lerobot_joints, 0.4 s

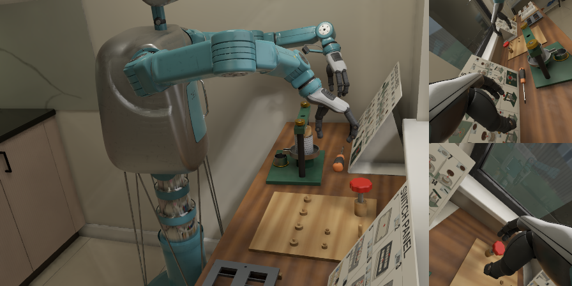R joints 113 37 -118 107 60 -73 102, 542 -206 212, 0 0 -100, 91 -41 0, 66, tips 15 6 124, 24 87 125, 6 87 125. L joints 80 32 -63 51 99 -76 -58, 615 233 203, 0 0 -100, -33 94 0, 58, tips 15 -10 125, 24 -83 125, 7 -83 126. Torso joints 339. Base. Camera 380 -1303 680, -14 91 -39, 99 10 -12
{"right_j1.pos": 113.1, "right_j2.pos": 37.2, "right_j3.pos": -118.2, "right_j4.pos": 107.2, "right_j5.pos": 59.8, "right_j6.pos": -73.3, "right_j7.pos": 101.9, "right_grip.pos": 69, "right_thumb_x.pos": 14.8, "right_thumb_y.pos": 6.3, "right_thumb_z.pos": 124.4, "right_index_x.pos": 23.9, "right_index_y.pos": 87.2, "right_index_z.pos": 125.4, "right_middle_x.pos": 5.9, "right_middle_y.pos": 87.1, "right_middle_z.pos": 125.2, "left_j1.pos": 80.4, "left_j2.pos": 32.4, "left_j3.pos": -62.7, "left_j4.pos": 51.2, "left_j5.pos": 99.1, "left_j6.pos": -75.5, "left_j7.pos": -58.5, "left_grip.pos": 60, "left_thumb_x.pos": 15.4, "left_thumb_y.pos": -10.2, "left_thumb_z.pos": 124.6, "left_index_x.pos": 23.8, "left_index_y.pos": -82.7, "left_index_z.pos": 125.2, "left_middle_x.pos": 6.6, "left_middle_y.pos": -82.9, "left_middle_z.pos": 125.6, "t1.pos": 338.7, "forward.pos": 0.0, "left.pos": 0.0, "turn_left.pos": 0.0}

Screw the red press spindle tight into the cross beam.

{"right_j1.pos": 107.5, "right_j2.pos": 42.0, "right_j3.pos": -121.9, "right_j4.pos": 94.2, "right_j5.pos": 56.0, "right_j6.pos": -59.5, "right_j7.pos": 91.4, "right_grip.pos": 69, "right_thumb_x.pos": 14.3, "right_thumb_y.pos": 5.9, "right_thumb_z.pos": 123.9, "right_index_x.pos": 23.9, "right_index_y.pos": 86.8, "right_index_z.pos": 125.6, "right_middle_x.pos": 5.9, "right_middle_y.pos": 87.3, "right_middle_z.pos": 125.2, "left_j1.pos": 80.4, "left_j2.pos": 32.4, "left_j3.pos": -62.7, "left_j4.pos": 51.1, "left_j5.pos": 99.1, "left_j6.pos": -75.6, "left_j7.pos": -58.5, "left_grip.pos": 61, "left_thumb_x.pos": 15.2, "left_thumb_y.pos": -9.9, "left_thumb_z.pos": 124.6, "left_index_x.pos": 23.7, "left_index_y.pos": -82.3, "left_index_z.pos": 125.2, "left_middle_x.pos": 6.5, "left_middle_y.pos": -83.1, "left_middle_z.pos": 125.7, "t1.pos": 338.5, "forward.pos": -0.1, "left.pos": -0.1, "turn_left.pos": 0.0}
